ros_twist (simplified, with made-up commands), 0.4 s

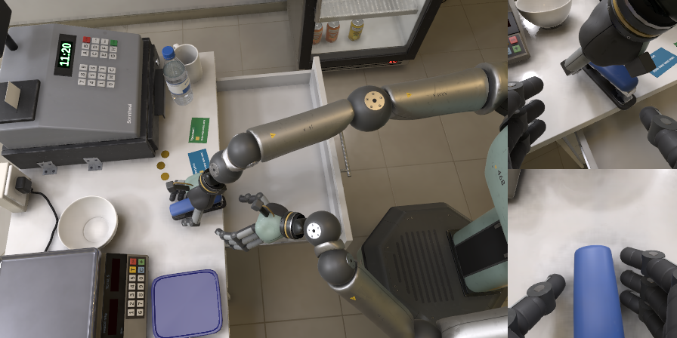R 873 -108 830, 57 10 -82, 16 -99 -1, 52, tips 0 -35 145, 23 34 147, 0 34 147, -23 34 146. L 734 -49 900, 79 -34 -51, -46 -88 -12, 90, tips 0 55 145, 23 -53 147, 0 -53 147, -23 -53 147. Camera 682 257 1855, 0 -41 -91, -100 8 -3

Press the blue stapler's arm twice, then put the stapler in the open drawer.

right_twist: {linear: {x: 0.030, y: 0.007, z: 0.005}, angular: {x: -0.01, y: 0.01, z: 0.01}}
right_gripper: {position: 0.052}
right_thumb: {thumb_x: 0.000, thumb_y: 0.000, thumb_z: 0.000}
right_index: {index_x: 0.000, index_y: 0.000, index_z: 0.000}
right_middle: {middle_x: 0.000, middle_y: 0.000, middle_z: 0.000}
right_ring: {ring_x: 0.000, ring_y: 0.000, ring_z: 0.000}
left_twist: {linear: {x: 0.010, y: -0.013, z: -0.003}, angular: {x: 0.00, y: 0.00, z: 0.00}}
left_gripper: {position: 0.091}
left_thumb: {thumb_x: 0.000, thumb_y: 0.000, thumb_z: 0.000}
left_index: {index_x: 0.000, index_y: 0.000, index_z: 0.000}
left_middle: {middle_x: 0.000, middle_y: 0.000, middle_z: 0.000}
left_ring: {ring_x: 0.000, ring_y: 0.000, ring_z: 0.000}
